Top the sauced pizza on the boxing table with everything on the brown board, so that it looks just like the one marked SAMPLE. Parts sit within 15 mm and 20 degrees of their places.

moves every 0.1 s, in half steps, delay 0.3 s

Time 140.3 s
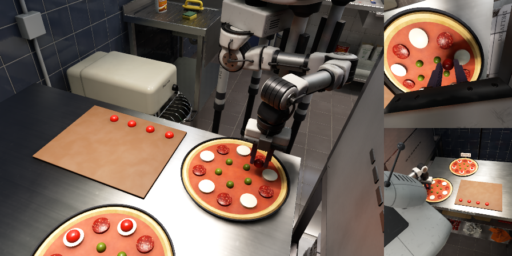C538 R559642386499600500593501464027e624593447

hold
hold
hold
R498512499
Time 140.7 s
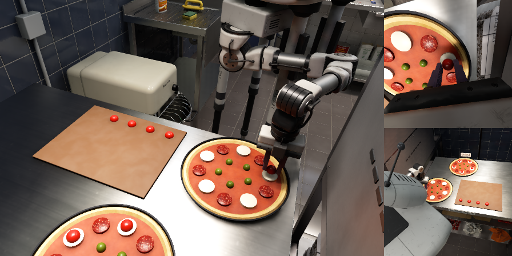C538 R566644383500600500593500464027e626595449

R498524499
R500526500
R502514501500500500509
R502504501
R500502500
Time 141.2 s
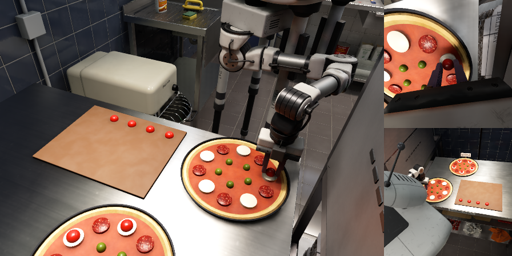C538 R566647382500600500593500464027e626596449

hold
hold
hold
hold
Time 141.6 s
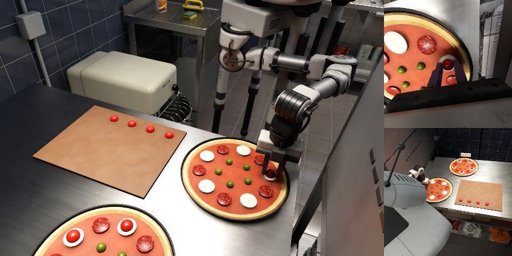C538 R566648382500600500593500464034e626597449

hold
R500480500
R496460502500500500504
R474452514
R445460528
R420472540
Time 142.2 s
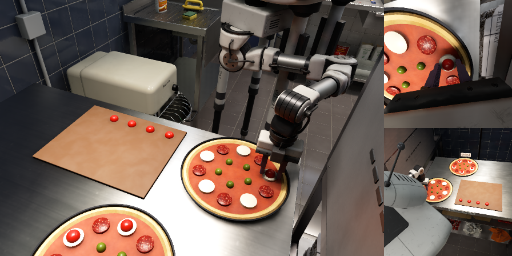C538 R566647382500600500593500464036e626597449

R406482547
R401492551
R398496552
R399498550
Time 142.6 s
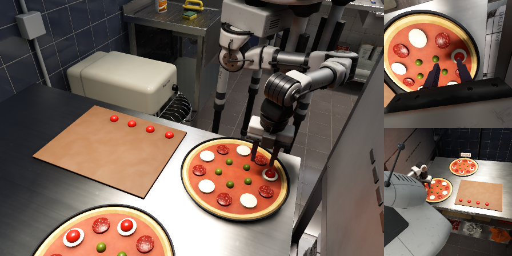C538 R556638387500600500593500464040e623592447

R398498552
R401500551
R401500551
R399500550e431474451
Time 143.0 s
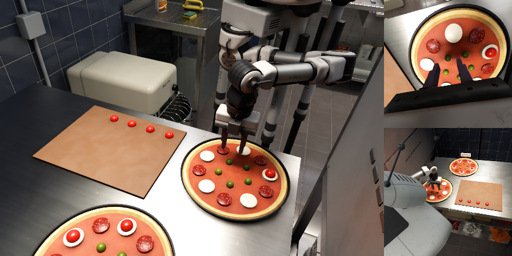C538 R536637398500600500593500464040e616588438

R398500552
R398500552
R399500553
R401500551
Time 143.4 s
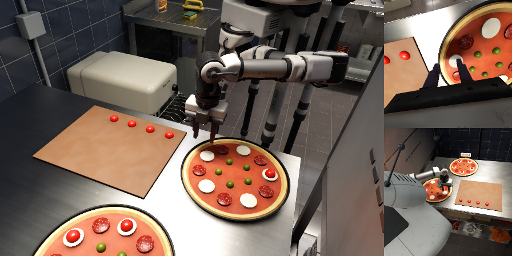C538 R516637408500600500593500464040e603584428

R401500551
R399500550
R398500552
R399500553501500503500e394506475
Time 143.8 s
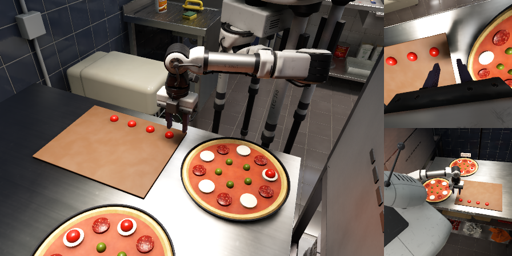C538 R496637418501600500593499464040e585580419

R399500553e390522477
R401504551e387520485
R401506551
R401510551
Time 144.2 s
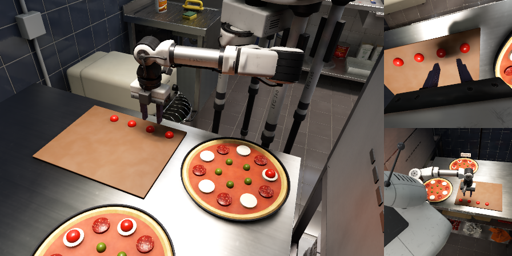C538 R475637429501600500593500464040e564578413

R404516549
R420526540
R440530532
R466528518
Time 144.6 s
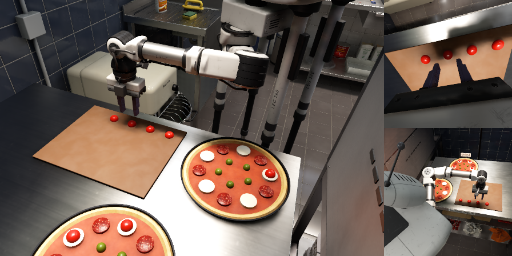C538 R455638439500600500593500464040e541580412

R486522507
hold
R499504502
hold
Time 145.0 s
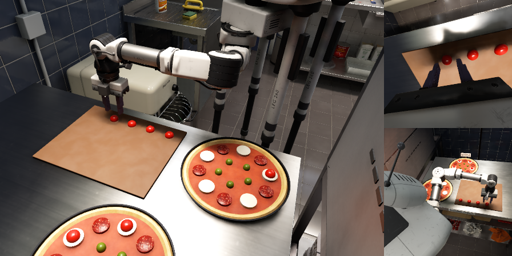C538 R442644446500600500593500464040e526582414

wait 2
R499518497500500500497
R498534496
R498534496
R498516499
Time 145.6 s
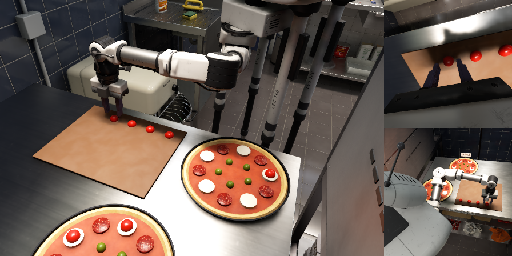C538 R442645446500600500593500464040e526583414

R502506501500500500497
hold
R500502500500500500497
hold
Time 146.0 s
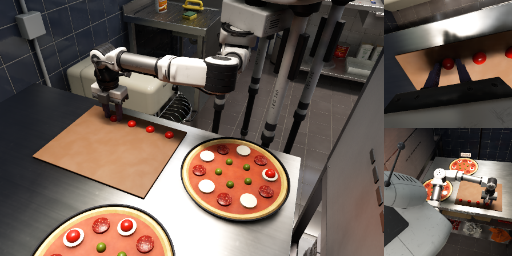C538 R441650445500600500593500464037e525586413

R500500500500500500497
hold
R500500500500500500497
R500488500
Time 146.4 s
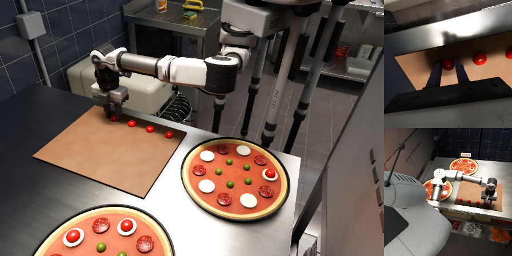C538 R441651446500600500593500464031e525586413

R500468500500500500497
R512452489500500500497
R532448473500500500497
R558458453500500500497
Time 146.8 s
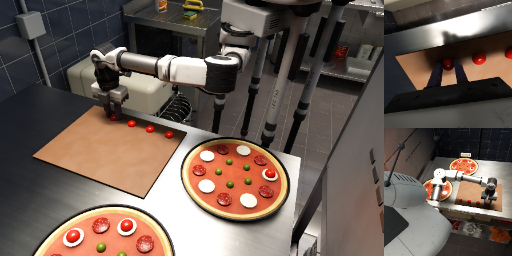C538 R441649446500600500593500464028e525586413

R578470437500500500497
R590482428500500500497
R592490424
R592496424501500498497
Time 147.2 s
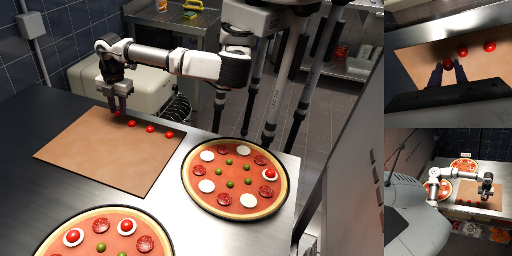C538 R449640439500600500593500464028e533582413

R592500424
R593500425
R593500425
R593500425
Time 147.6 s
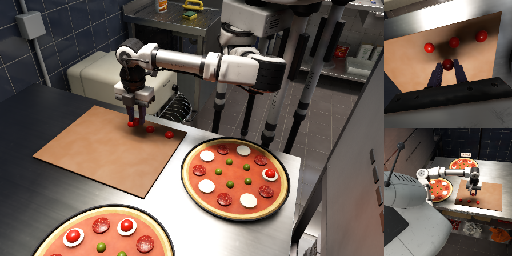C538 R468638424499600500593501464027e555582411

R592500424
R592500424
R592500424
R592500424e566504530
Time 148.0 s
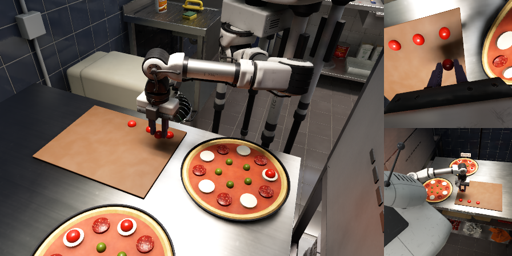C538 R487638409499600501593501464027e575585413

R592500424e559502530
R593500425e551506527
R593500425
R595500424
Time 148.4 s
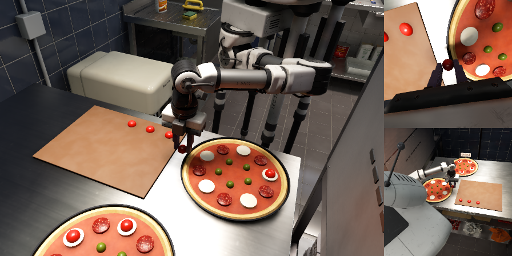C538 R505638394499600501593501464027e590588419

R592502424
R592504424
R592508424
R585512432
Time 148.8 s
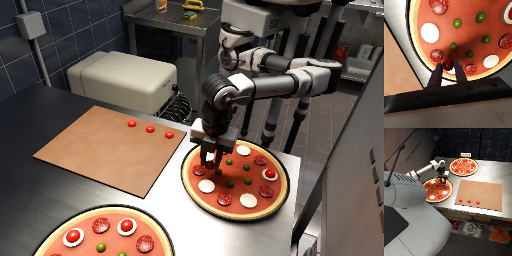C538 R524638379499600501593501464027e600590424

R571518444
R547520462
R526520479
R509514489
